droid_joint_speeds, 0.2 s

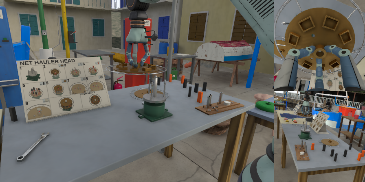R joints 6 27 72 1 73 -73, 556 -54 275, -2 1 -100, 40 92 0, 27, tips 0 -20 146, 19 13 146, -19 10 146. Torso joints 268. Base. Camera -1 500 403, 67 -67 -31, -70 -71 2

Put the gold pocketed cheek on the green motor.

[0.44, -0.03, 0.20, 0.07, -0.16, -1.19, 0.91, 0.000, 0.000, 0.000, 0.000, 0.000, 0.000, 0.000, 0.000, 0.000, 0.000, 0.000, 0.000, 0.00]
